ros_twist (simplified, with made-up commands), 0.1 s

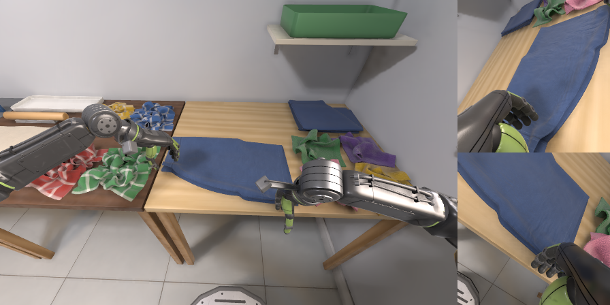R 337 -143 820, -34 1 -94, 94 0 -34, 70, tips 15 4 124, 21 90 125, 4 89 125, -13 89 122, -28 92 108. L 490 225 869, -3 2 -100, -68 73 3, 49, tips 15 -15 125, 21 -79 126, 4 -80 126, -12 -80 121, -28 -82 109. Base. Head 2 45. Camera 103 4 1307, 71 3 -71, 4 -100 0

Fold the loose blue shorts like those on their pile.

right_twist: {linear: {x: 0.000, y: 0.000, z: 0.000}, angular: {x: 0.00, y: 0.00, z: 0.00}}
right_gripper: {position: 0.070}
right_thumb: {thumb_x: 0.000, thumb_y: 0.000, thumb_z: 0.000}
right_index: {index_x: 0.000, index_y: 0.000, index_z: 0.000}
right_middle: {middle_x: 0.000, middle_y: 0.000, middle_z: 0.000}
right_ring: {ring_x: 0.000, ring_y: 0.000, ring_z: 0.000}
right_little: {little_x: 0.000, little_y: 0.000, little_z: 0.000}
left_twist: {linear: {x: 0.079, y: 0.026, z: -0.003}, angular: {x: -0.15, y: -0.04, z: -0.50}}
left_gripper: {position: 0.049}
left_thumb: {thumb_x: 0.000, thumb_y: 0.000, thumb_z: 0.000}
left_index: {index_x: 0.000, index_y: 0.000, index_z: 0.000}
left_middle: {middle_x: 0.000, middle_y: 0.000, middle_z: 0.000}
left_ring: {ring_x: 0.000, ring_y: 0.000, ring_z: 0.000}
left_little: {little_x: 0.000, little_y: 0.000, little_z: 0.000}
cmd_vel: {linear: {x: 0.000, y: 0.000}, angular: {z: 0.00}}
head: {pan: 0.00, tilt: 0.00}
